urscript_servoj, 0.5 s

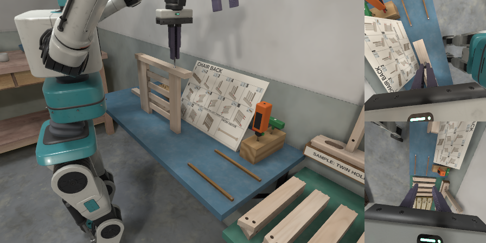R joints 152 41 -118 72 -64 114 -79, 447 -351 540, 17 -14 -98, 96 23 14, 48. L joints 116 2 -90 75 -65 98 -10, 422 -49 348, 0 0 -100, -100 -8 0, 8. Torso joints 398. Base. Camera 97 -910 563, 34 81 -49, 92 -38 1
servoj([2.6581, 0.7095, -2.0578, 1.2574, -1.1170, 1.9868, -1.3727]) # right
rq_move(160) # right
servoj([2.0250, 0.0348, -1.5647, 1.3139, -1.1328, 1.7041, -0.1775]) # left
rq_move(238) # left
set_torso([0.398])
set_base([0.000, 0.000, 0.0000])

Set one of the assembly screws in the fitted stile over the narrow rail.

servoj([2.0176, 0.0366, -1.5691, 1.3238, -1.1380, 1.6951, -0.1730]) # left
rq_move(255) # left
set_base([0.000, 0.000, 0.0003])
